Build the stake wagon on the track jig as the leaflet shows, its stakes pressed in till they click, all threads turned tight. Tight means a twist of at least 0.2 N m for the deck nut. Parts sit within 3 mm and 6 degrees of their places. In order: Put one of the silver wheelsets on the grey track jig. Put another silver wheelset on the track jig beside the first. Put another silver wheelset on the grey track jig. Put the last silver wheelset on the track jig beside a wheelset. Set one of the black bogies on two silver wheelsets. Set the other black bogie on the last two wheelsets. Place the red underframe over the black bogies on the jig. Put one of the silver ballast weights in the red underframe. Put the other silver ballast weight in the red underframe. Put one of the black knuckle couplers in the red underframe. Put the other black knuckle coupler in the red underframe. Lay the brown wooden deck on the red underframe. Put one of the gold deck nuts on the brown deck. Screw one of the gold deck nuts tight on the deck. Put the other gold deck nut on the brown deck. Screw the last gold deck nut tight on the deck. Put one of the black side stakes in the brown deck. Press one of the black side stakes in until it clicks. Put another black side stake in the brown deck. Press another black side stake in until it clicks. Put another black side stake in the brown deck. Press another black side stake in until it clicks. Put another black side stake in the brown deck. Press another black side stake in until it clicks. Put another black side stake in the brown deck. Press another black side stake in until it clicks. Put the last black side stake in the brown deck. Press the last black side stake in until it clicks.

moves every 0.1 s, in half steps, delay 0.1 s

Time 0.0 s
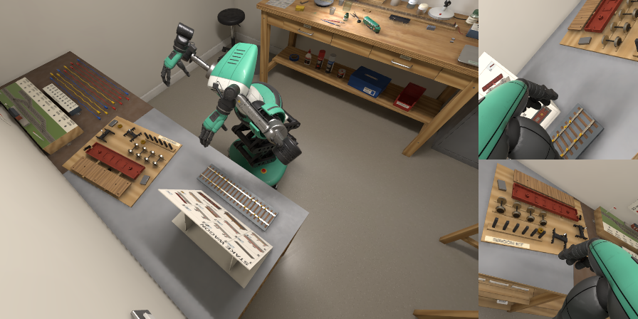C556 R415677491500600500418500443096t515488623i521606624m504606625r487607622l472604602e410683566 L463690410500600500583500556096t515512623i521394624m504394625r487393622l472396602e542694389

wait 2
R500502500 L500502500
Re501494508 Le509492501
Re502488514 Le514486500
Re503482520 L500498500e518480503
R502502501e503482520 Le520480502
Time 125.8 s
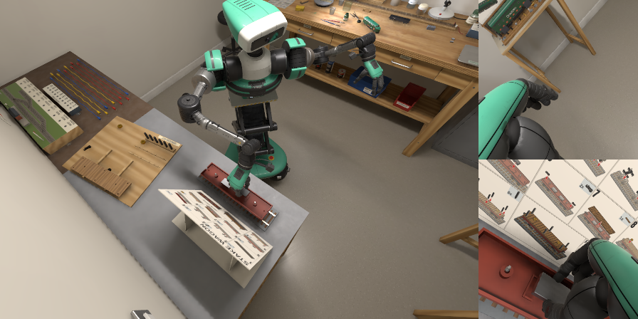C556 R496719356509600503436508424014t516526624i515565625m507545562r490543556l478542551e440668428 L652699488500600500442500581096t515512623i521394624m504394625r487393622l472396602e611703568

R503520500
R503524500498498499500
R503520500
R500510500
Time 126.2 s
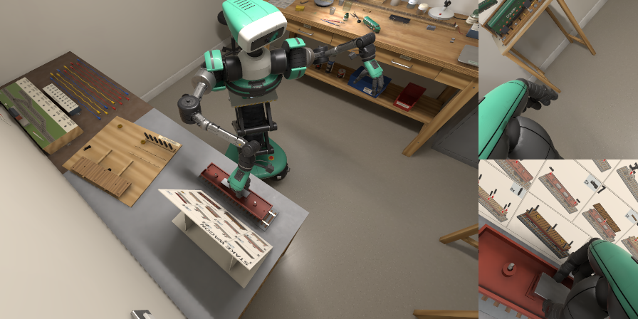C556 R496722356510599502437508423014t516526624i515565625m507545562r490543556l478542551e440669428 L652698488500600500442500581096t515512623i521394624m504394625r487393622l472396602e611703568

R500502500
hold
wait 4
R502498501
hold
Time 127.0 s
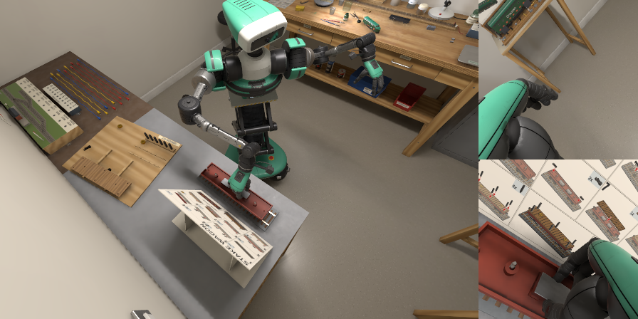C556 R496724355510599502437508423014t516526624i515565625m507545562r490543556l478542551e439670428 L652699488500600500442500581096t515512623i521394624m504394625r487393622l472396602e611703568

R502498501
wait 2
R497504500500498500500
R493510500
R493512500
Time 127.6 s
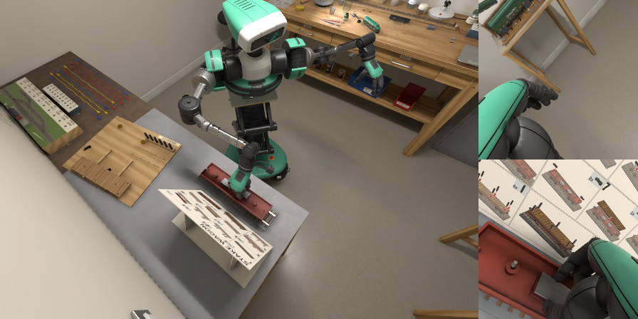C556 R496724356510599502437508423014t516526624i515565625m507545562r490543556l478542551e439670428 L652699488500600500442500581096t515512623i521394624m504394625r487393622l472396602e611703568

R496506499
R497502500
R494500501
R494500501
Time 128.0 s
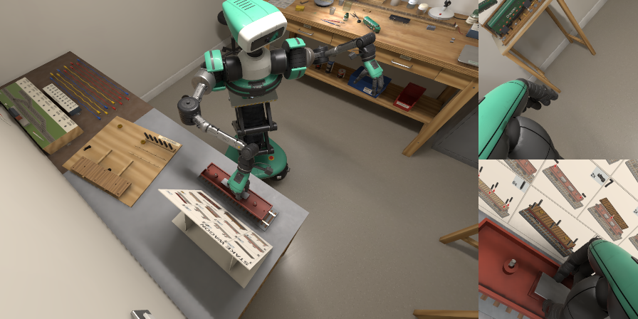C556 R495726355510599502438508422014t516526624i515565625m507545562r490543556l478542551e439671428 L652698488500600500442500581096t515512623i521394624m504394625r487393622l472396602e611703568

R494500501
R497500500498500506500
R502502501496500509500
R506502502495500511500
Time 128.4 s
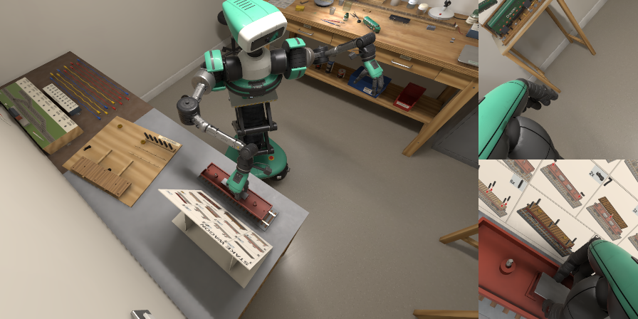C556 R494726355509600502437507422014t516526624i515565625m507545562r490543556l478542551e438671428 L652698488500600500442500581096t515512623i521394624m504394625r487393622l472396602e611703568

R505502503495500511500
R503502502496500509500
R503502502
R502500501500500503500
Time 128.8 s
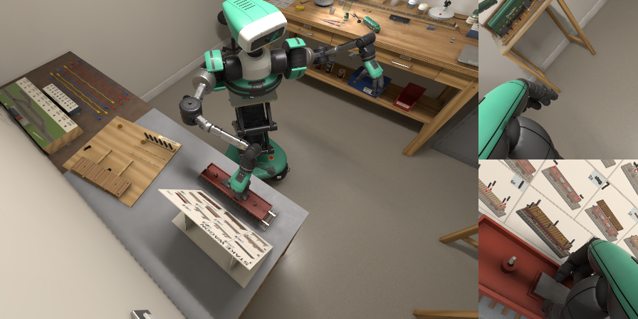C556 R495727356502600498437500422014t516526624i515565625m507545562r490543556l478542551e441671427 L652699488500600500442500581096t515512623i521394624m504394625r487393622l472396602e611703568

hold
hold
R500500500t502515496i502485496
Rt501505499i501495499
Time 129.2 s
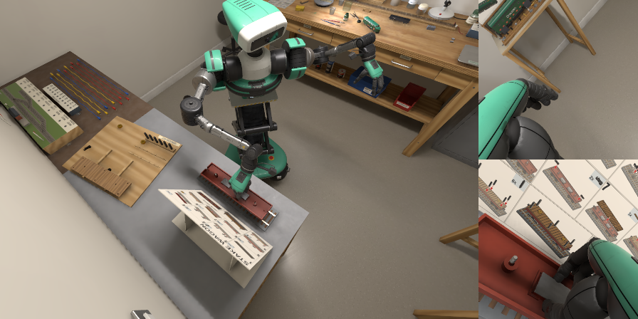C556 R495727356500600499437499422014t516526624i515565625m507545562r490543556l478542551e441671427 L652699488500600500442500581096t515512623i521394624m504394625r487393622l472396602e611703568

Rt500499500i500501500
Ri500501500
Rt500498500i500501500
Rt500498500i500502500
Rt500497500i500502500
Rt500497500i500502500
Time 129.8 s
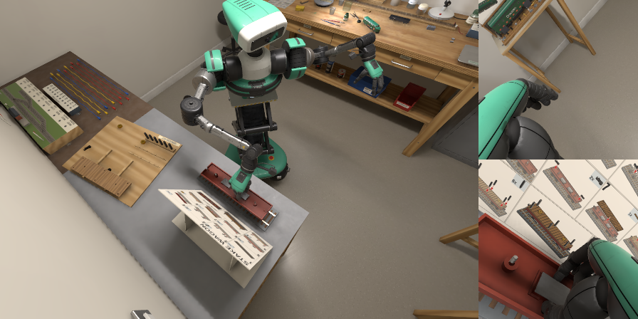C556 R495727356500600499437499422017t516524624i515568626m507545562r490543556l478542551e441671427 L652699488500600500442500581096t515512623i521394624m504394625r487393622l472396602e611703568

Rt500497500
hold
Ri500501499
R500496500
R500490500
R500480500i500500501
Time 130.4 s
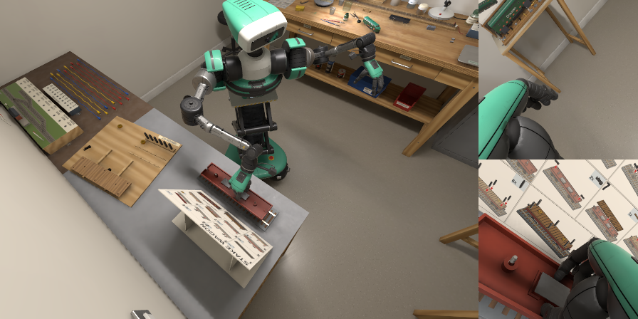C556 R495727356500600499437499422022t516521624i515570625m507545562r490543556l478542551e441671427 L652699488500600500442500581096t515512623i521394624m504394625r487393622l472396602e611703568

R500474500t500501500m500499505r500499502l501498502
R500474500m500499506r500498506l501497503
R500478500m499500507r500499504l500498506e499484502
Rt499501500i499501499m499500506
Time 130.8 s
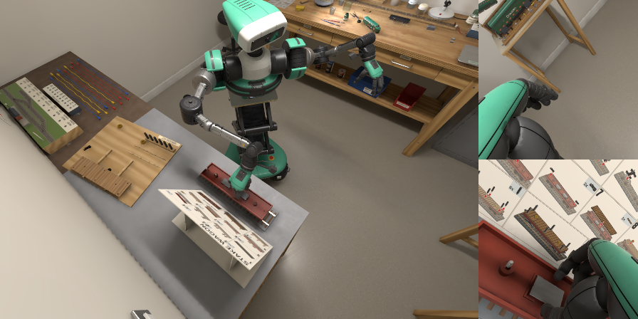C556 R495723356500600499437499422021t516521624i515571626m507544567r490541559l479540553e441670427 L652698488500600500442500581096t515512623i521394624m504394625r487393622l472396602e611703568

R502494501m500500502r500500502l500500503
Rm500500502l501500502
Rm500500502r500500502l501500502
Rr500500502
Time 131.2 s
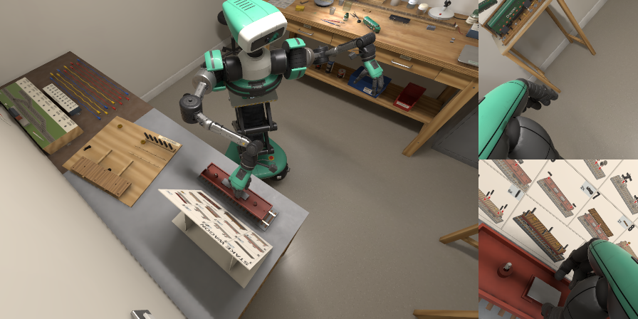C556 R495721356500600499437499422021t515522624i515572625m506544572r490541563l479539559e441668427 L652698488500600500442500581096t515512623i521394624m504394625r487393622l472396602e612703568

R498494503500498500500m500500502r500500502
R497482508500492500500r500500502
R492474519500482500500
R489472534501468498500r500499501
R486478541501460498500r500499501
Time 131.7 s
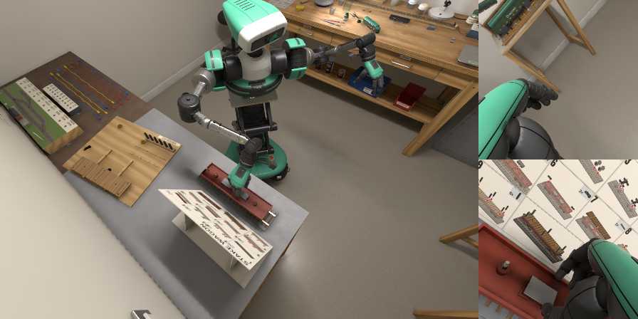C556 R495719357500600498440499420021t515522624i515572625m506543574r490541565l479539559e438667428 L652699488500600500442500581096t515512623i521394624m504394625r487393622l472396602e612703568

R486484541500460500500
R490492532500468500500
R495498521500480500500
R498500510
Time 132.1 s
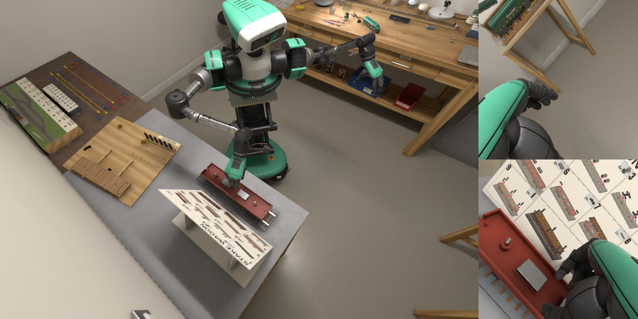C556 R492715365501600498464499407021t515522624i515572625m506543574r490540566l479539559e426666433 L652698488500600500442500581096t515512623i521394624m504394625r487393622l472396602e612703568

R500500503500496500500
hold
hold
hold
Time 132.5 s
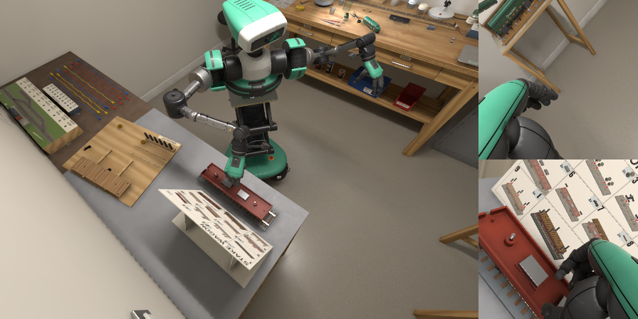C556 R492715366501600498469499405021t515522624i515572625m506543574r490540566l479539559e424666434 L652699488500600500442500581096t515512623i521394624m504394625r487393622l472396602e612703568

hold
B501496493
B503489480
R496500499 B505480463
B506473449
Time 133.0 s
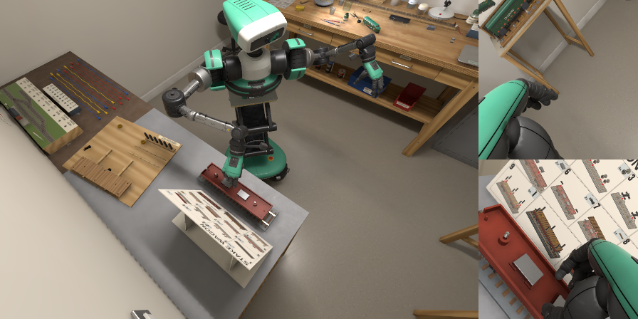C556 R488715366500600498467499406021t515522624i515572625m506543574r490540566l479539559e420666435 L650699484500600500443500582096t515512623i521394624m504394625r487393622l472396602e611703565

B507467437
R496500499501500498500 B508462429
R499498502 B508459423
B508458421
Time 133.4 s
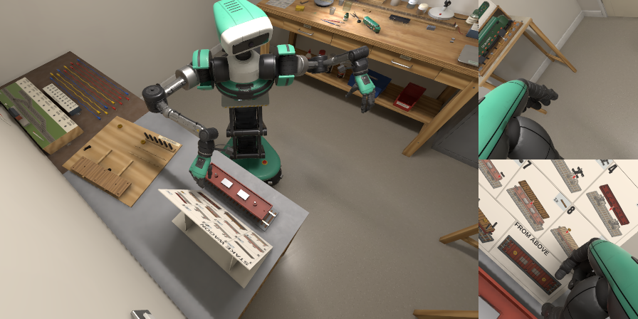C556 R449715367501600499452499413021t515522624i515572625m506543574r490540566l479539559e395666446 L629699457500600500458500591096t515512623i521394624m504394625r487393622l472396602e605703543

B508460423
B508462429
B507467437
B506473448
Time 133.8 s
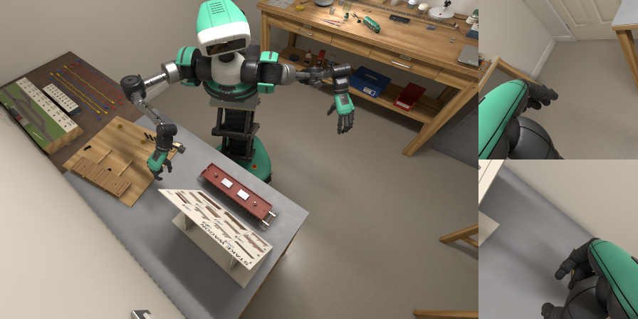C556 R402716377501600499434500425021t515522624i515572625m506543574r490540566l479539559e366666466 L597698427501600500478500597096t515512623i521394624m504394625r487393622l472396602e591703517

B504481463
B503489479
hold
hold
